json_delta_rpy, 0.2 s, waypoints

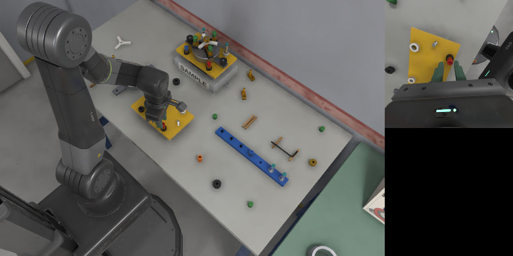R 367 27 95, 0 0 -100, -91 -41 0, 25. Base. Camera 34 -464 1068, 35 35 -87, 69 -72 -1

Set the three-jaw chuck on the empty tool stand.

{"arm": {"position": {"x": 13.1, "y": 36.9, "z": 15.9}, "rotation": {"roll": -0.4, "pitch": 0.2, "yaw": -0.5}, "grip": 0.19}, "base": {"forward": 0.0, "left": 0.1, "turn_left": 0.0}}
